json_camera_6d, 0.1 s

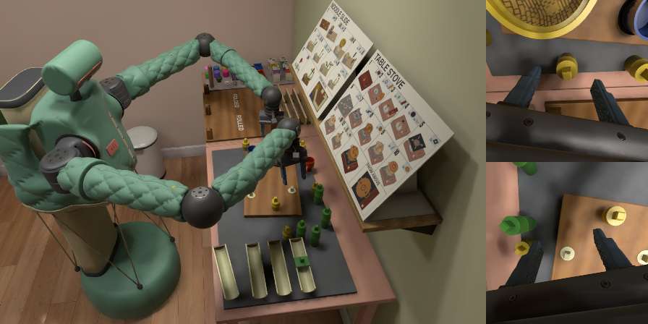R 202 66 1440, 16 90 41, -93 27 -24, 70. L 137 -133 1751, 4 75 66, -99 -8 15, 70. Camera 1155, -4 -75 -66
{"right": {"position": [0.202, 0.066, 1.440], "rotation": [0.322, 0.345, -0.881, -0.934, 0.268, -0.236], "gripper": 0.070}, "left": {"position": [0.137, -0.133, 1.751], "rotation": [-0.164, 0.656, -0.736, -0.986, -0.078, 0.150], "gripper": 0.070}}

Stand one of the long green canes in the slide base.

{"right": {"position": [0.232, 0.060, 1.444], "rotation": [0.456, 0.266, -0.849, -0.862, 0.368, -0.348], "gripper": 0.070}, "left": {"position": [0.137, -0.133, 1.751], "rotation": [-0.164, 0.656, -0.736, -0.986, -0.078, 0.150], "gripper": 0.070}}
